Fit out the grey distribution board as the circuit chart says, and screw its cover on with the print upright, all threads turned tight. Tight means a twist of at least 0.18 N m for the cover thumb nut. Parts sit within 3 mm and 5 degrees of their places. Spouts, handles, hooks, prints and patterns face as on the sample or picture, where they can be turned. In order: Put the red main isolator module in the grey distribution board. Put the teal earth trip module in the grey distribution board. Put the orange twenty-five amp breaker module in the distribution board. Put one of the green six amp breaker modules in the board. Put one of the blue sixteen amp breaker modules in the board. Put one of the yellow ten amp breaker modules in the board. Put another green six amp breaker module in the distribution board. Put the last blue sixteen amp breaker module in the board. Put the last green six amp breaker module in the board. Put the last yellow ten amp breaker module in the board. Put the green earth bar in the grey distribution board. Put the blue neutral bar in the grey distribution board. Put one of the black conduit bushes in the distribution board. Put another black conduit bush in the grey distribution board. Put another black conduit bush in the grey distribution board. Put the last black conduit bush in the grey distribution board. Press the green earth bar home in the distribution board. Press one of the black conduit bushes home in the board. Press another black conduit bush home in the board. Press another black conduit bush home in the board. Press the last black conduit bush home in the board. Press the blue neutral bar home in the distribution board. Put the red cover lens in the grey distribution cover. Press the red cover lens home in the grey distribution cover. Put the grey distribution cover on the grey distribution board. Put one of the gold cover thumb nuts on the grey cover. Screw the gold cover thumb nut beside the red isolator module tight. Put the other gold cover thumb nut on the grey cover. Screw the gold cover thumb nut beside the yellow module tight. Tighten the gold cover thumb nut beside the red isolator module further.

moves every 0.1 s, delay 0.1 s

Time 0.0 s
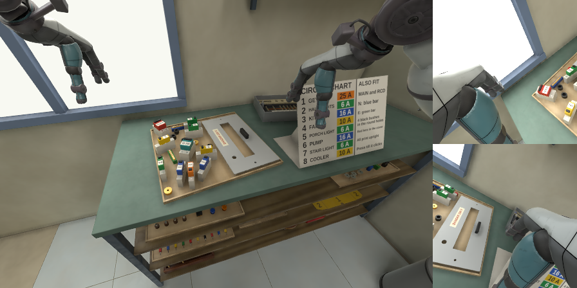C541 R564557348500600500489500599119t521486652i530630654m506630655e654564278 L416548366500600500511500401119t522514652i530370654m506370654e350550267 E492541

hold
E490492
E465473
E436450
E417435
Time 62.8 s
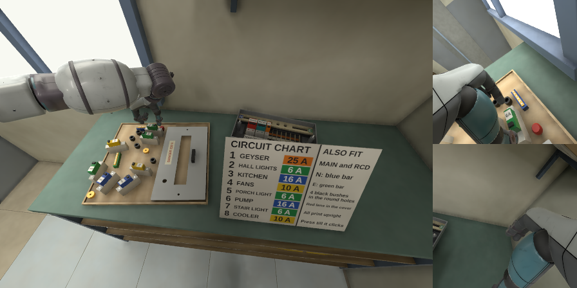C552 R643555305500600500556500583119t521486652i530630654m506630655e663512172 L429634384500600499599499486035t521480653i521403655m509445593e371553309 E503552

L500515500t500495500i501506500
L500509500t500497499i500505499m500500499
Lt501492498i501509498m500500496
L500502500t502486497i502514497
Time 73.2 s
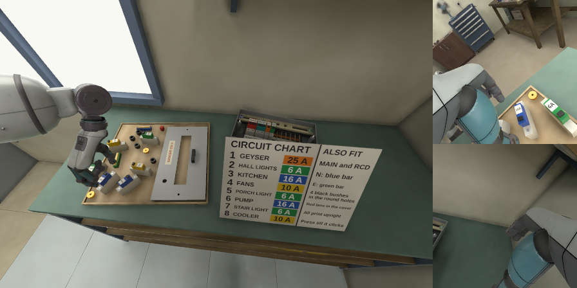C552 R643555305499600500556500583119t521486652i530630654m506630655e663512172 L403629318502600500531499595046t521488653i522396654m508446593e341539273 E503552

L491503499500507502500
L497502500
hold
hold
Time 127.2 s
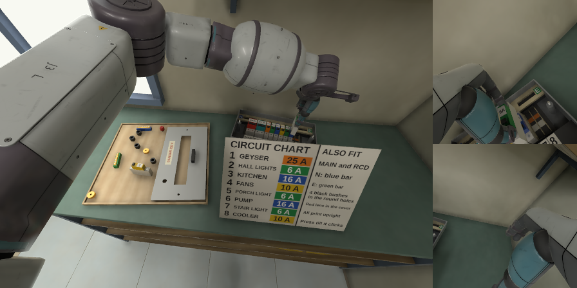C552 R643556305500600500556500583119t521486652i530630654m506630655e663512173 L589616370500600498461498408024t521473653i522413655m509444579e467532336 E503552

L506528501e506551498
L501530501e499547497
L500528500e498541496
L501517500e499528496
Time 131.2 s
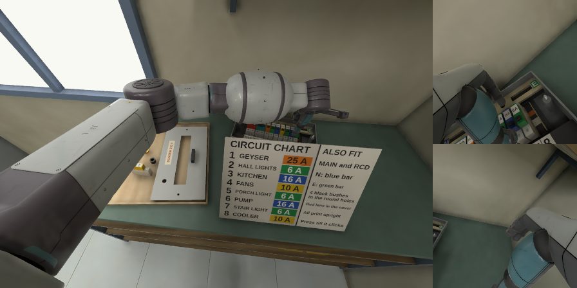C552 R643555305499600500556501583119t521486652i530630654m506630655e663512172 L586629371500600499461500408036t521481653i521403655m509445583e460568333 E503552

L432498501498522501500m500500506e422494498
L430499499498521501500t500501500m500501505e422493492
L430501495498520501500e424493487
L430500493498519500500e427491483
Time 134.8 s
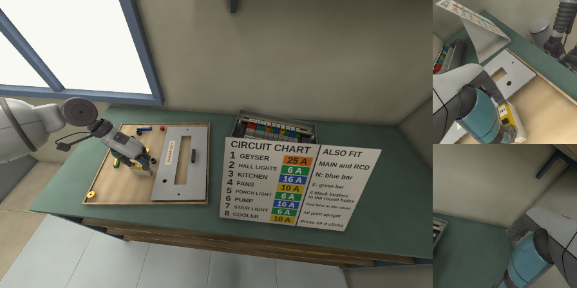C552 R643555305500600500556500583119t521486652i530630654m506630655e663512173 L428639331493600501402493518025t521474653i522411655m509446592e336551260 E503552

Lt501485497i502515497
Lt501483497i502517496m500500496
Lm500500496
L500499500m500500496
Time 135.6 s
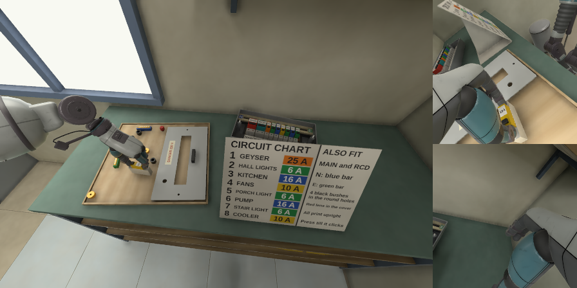C552 R643555305500600500556500583119t521486652i530630654m506630655e663512172 L428636331493600501402493517022t522473653i522413655m509447583e335550259 E503552

L538456516500492500500m500499498
L550460521499489500500e514497535
L559472525499487500500m500498498e520498545
L564485527500487500500e526501551
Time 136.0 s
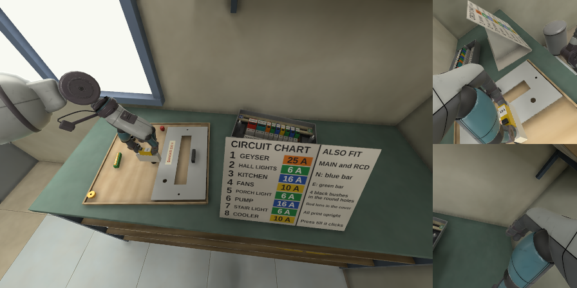C552 R643555305500600500556500583119t521486652i530630654m506630655e664512173 L443619337493600500400493505023t522473653i522413655m509446580e339549269 E503552

L565494527501487500500e532505553
L565498528501488499500e535505552
L566499528501489499500e539504551
L566501526501490499500e544504550
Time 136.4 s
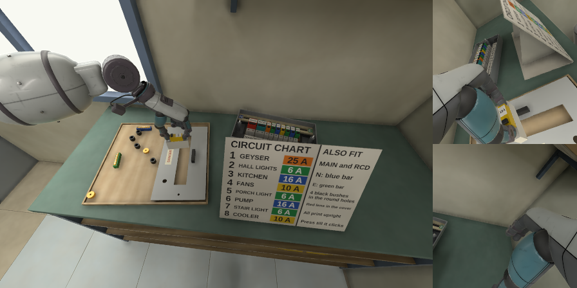C552 R643555305500600500556500583119t521486652i530630654m506630655e663512172 L471615348492600498401492486023t521473653i522413655m509444579e353549291 E503552

L566500526501490499500e546503547
L566501524501490499500e549503544
L567500522502490500500e552502541
L568500520502489500500e555502538
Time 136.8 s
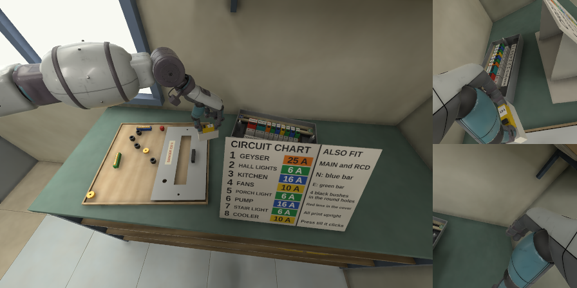C552 R643555305500600500556501583119t521486652i530630654m506630655e663512173 L500615359493600496404492471023t521472653i522413655m509444579e374550312 E503552

L569501517501487499500e557503535
L569501514501486499500e559502531
L569501511501484500500e562502528
L570500509502482500500e565502524
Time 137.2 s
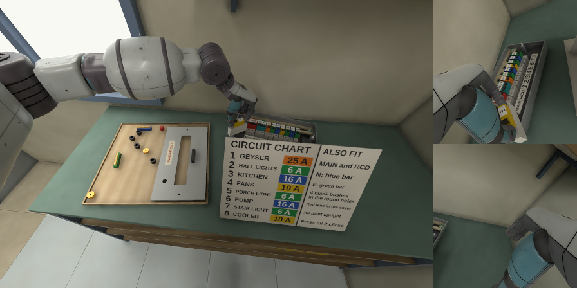C552 R643555305500600500556501583119t521486652i530630654m506630655e663512173 L529615366494600495411492454023t521472653i522413655m509444579e400551327 E503552

L570502506502481500500e568503520
L569500505502480500500e571502516
L569501504501478500500e575502512
L569501503501477500500e578501507
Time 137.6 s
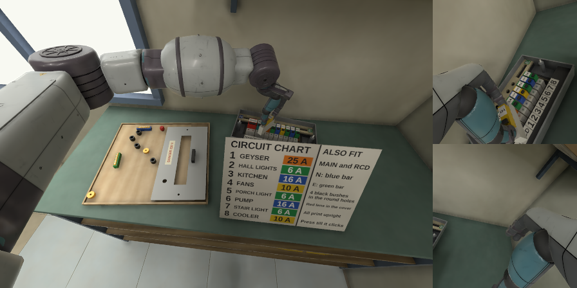C552 R643555305500600500556500583119t521486652i530630654m506630655e663512173 L560615368494600493428491431023t521472653i522413655m509444579e430551336 E503552

L567501501502477500500e577502501
L562501500502477500500e575502495
L551505500502481500500e563503492
L537511500502486500500e548505492
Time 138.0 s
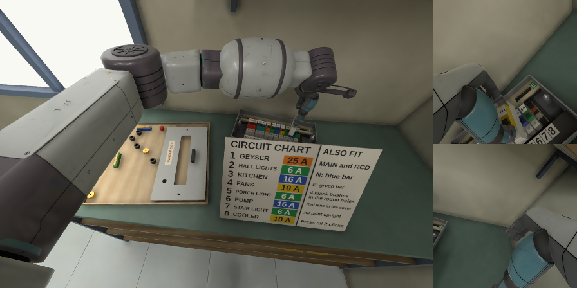C552 R643555305500600500556501583119t521486652i530630654m506630655e663512173 L588615368497600492455491411023t521472653i522413655m509444579e463552336 E503552

L520522500501492500500e528512493
L507529501501496500500e513516495
L501530501
L499528501e500524496
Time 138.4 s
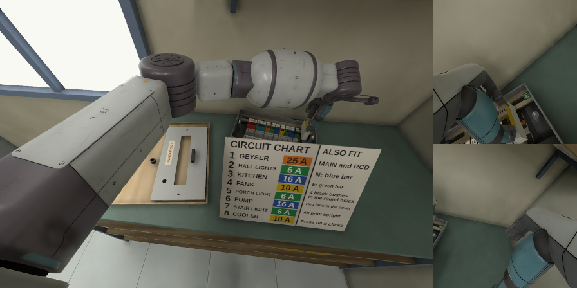C552 R643555305500600500556500583119t521486652i530630654m506630655e663512173 L599623368498600492469492405023t521472653i522413655m509444579e477556332 E503552

L500518501e499522496
L499511500e499518497
L500504500
hold
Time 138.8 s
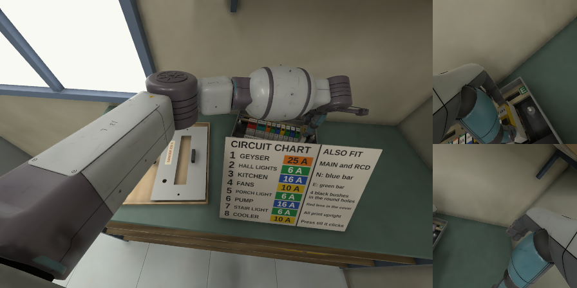C552 R643555305499600500556500583119t521486652i530630654m506630655e663512172 L600631368498600493469492405023t521472653i522413655m509444579e478564331 E503552

hold
hold
L498504500
L497507501500501499500
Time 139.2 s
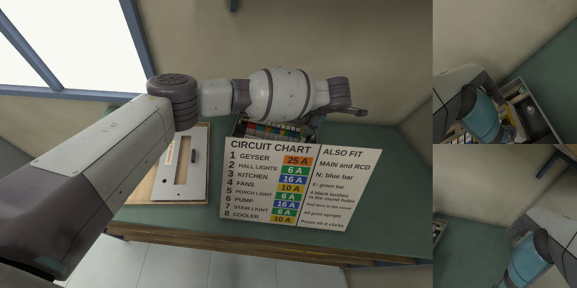C552 R643555305499600500556500583119t521486652i530630654m506630655e663512172 L600632368498600493469492405023t521472653i522413655m509444579e478565330 E503552

L498508501
L498506501
L499507500
L500508500
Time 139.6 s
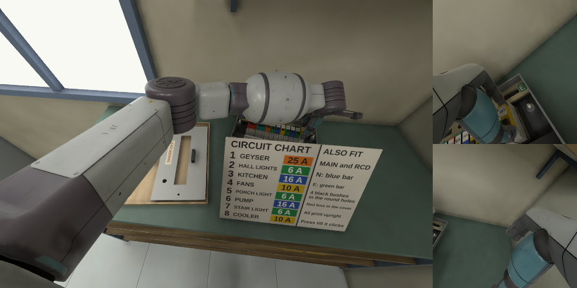C552 R643555305500600500556500583119t521486652i530630654m506630655e663512172 L599635368499600493468493406023t521472653i522413655m509444579e477567330 E503552

L501511500
L500515500
L499519500
L500521500
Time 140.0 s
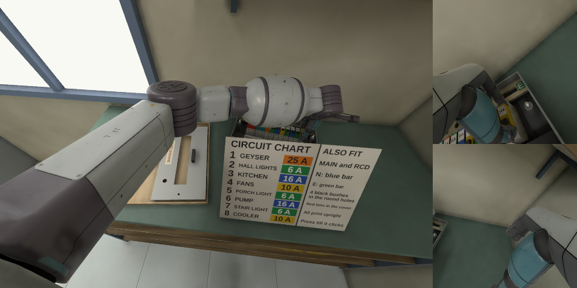C552 R643555305500600500556500583119t521486652i530630654m506630655e664512173 L599638369499600493468493406023t521473653i522413654m509444579e477569330 E503552

L499524500e502508497
L499525499
L499523499
L500519499
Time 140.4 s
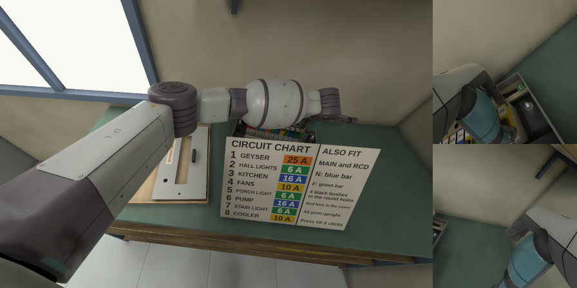C552 R644555305500600500556500583119t521486652i530630654m506630655e664512174 L600639370500600495468495405024t521474653i523414654m509444579e478570331 E503552

L500510499
L499502499
L500500500
hold
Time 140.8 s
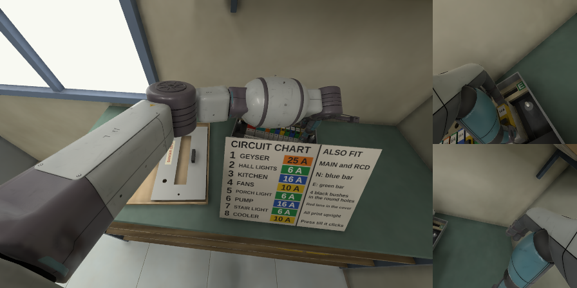C552 R643555305499600500556501583119t521486652i530630654m506630655e663512172 L599638369499600494468494405024t521473653i522414654m509444579e476569330 E503552

hold
hold
L500500499t501487498i502512498
L500499499t500496499i500504499
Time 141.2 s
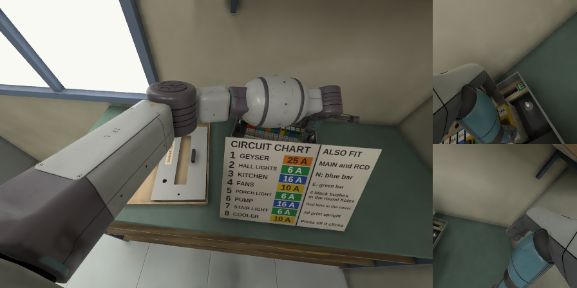C552 R643555305500600500556500583119t521486652i530630654m506630655e663512173 L599638369499600493468493406024t521473653i522413654m509444579e477569330 E503552

L499498499t500501500i500501500
L499496499t500501500i500500499
L495492500499502501500t500501500i500500499
L488486500500505501500t500501500i500501500
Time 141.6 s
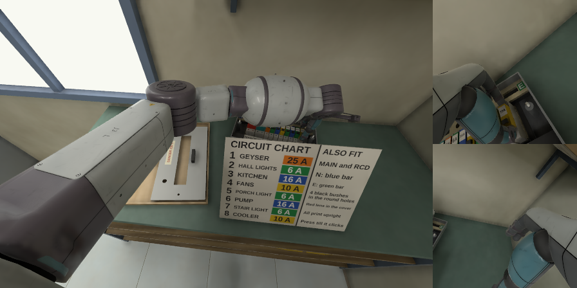C552 R643555305499600500556500583119t521486652i530630654m506630655e663512172 L598637368498600493468493406026t521475653i522411654m509444579e476569330 E503552

L473479500500511500500t500503500i500499500e464485511
L457475499500518501500t500506500i499495500m500501504e445483512
L443481499501523501500t500509500i499491500m500500507e430485509
L436489499501526501500t500510500i499489501m500500507e423489504
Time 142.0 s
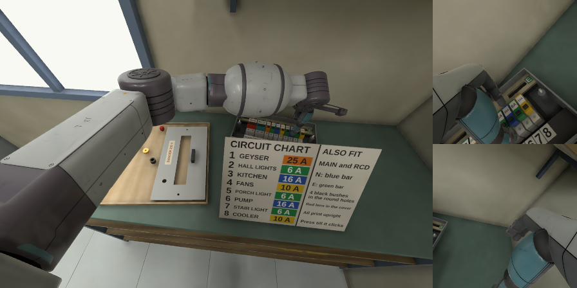C552 R643555305499600500556500583119t521486652i530630654m506630655e663512172 L585628369496600495449494414032t521479653i522407654m509445581e462564334 E503552

L432497498501527501500t500511500i500489500m500500508e421493498
L431500496501527501500t500511500i500489500m500501506e422493492
L431501495501527501500t500511500i500489500m500501505e426491488
L431501494501527501500t500510500i500490500e428491483
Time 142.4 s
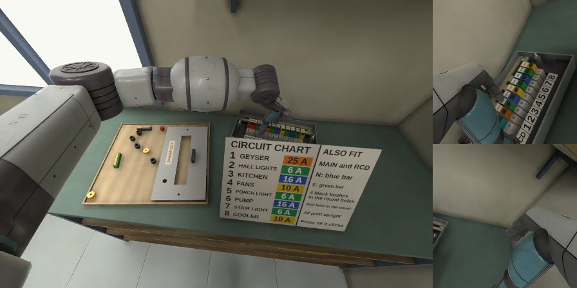C552 R643555305499600500556500583119t521486652i530630654m506630655e663512172 L556626368494600501420496440053t521492653i521392655m509446591e429560334 E503552

L430500494501526500500t500506500e432492479
L430499494501526500500e436492475
L430502492500526500500e440496472
L430501492500526500500e445498470
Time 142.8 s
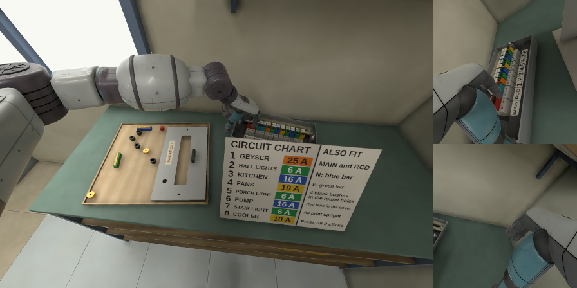C552 R643555305499600500556500583119t521486652i530630654m506630655e663512172 L526626366495600507403497476065t521500653i521384655m509446592e399556326 E503552

L430502491501526500500e449502468
L430500491501525500500e454503467
L430501490500525500500e459504467
L431500490500526499500e464503468
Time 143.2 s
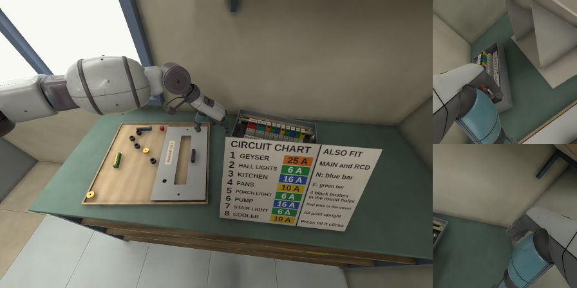C552 R643555305499600500556500583119t521486652i530630654m506630655e663512172 L496626363500599512401498513065t521500653i521384655m509446592e376556312 E503552

L431502490500526499500e468502469
L430501490501525500500e472500470
L430501489500525500500e475498472
L430501488500525499500e478496474
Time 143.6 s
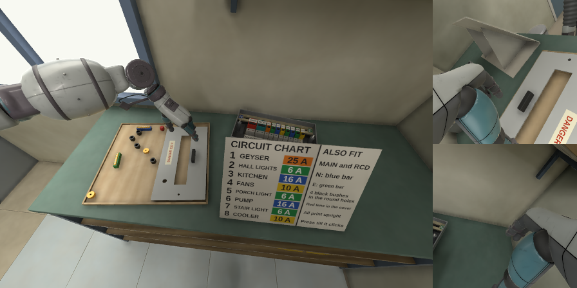C552 R643555305499600500556500583119t521486652i530630654m506630655e663512172 L467626359507599513413499549065t521500653i521384655m509446592e360557298 E503552

L430502488500525499500e480496476
L430501488500525500500e483495478
L431505487500526500500e486496481
L431509488500526500500e488497482
